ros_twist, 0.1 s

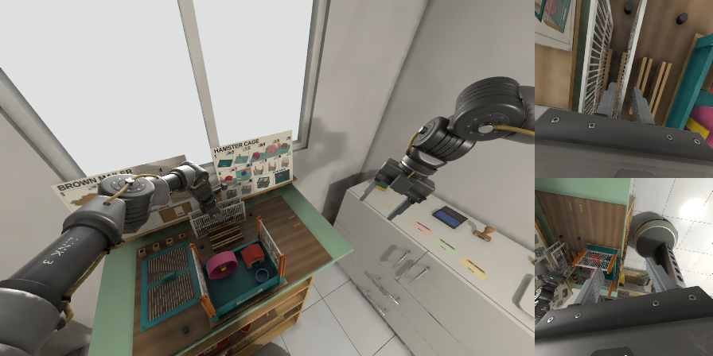R 461 -325 1247, 0 31 -95, -71 -68 -22, 70. L 690 182 958, 10 -23 -97, -91 -41 0, 26. Base. Camera 136 -5 1620, 78 -4 -63, -6 -100 0

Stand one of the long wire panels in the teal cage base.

right_twist: {linear: {x: 0.000, y: 0.000, z: 0.000}, angular: {x: 0.00, y: 0.00, z: 0.00}}
right_gripper: {position: 0.070}
left_twist: {linear: {x: 0.000, y: 0.000, z: 0.000}, angular: {x: 0.00, y: 0.00, z: 0.00}}
left_gripper: {position: 0.026}
cmd_vel: {linear: {x: 0.000, y: 0.000}, angular: {z: 0.00}}
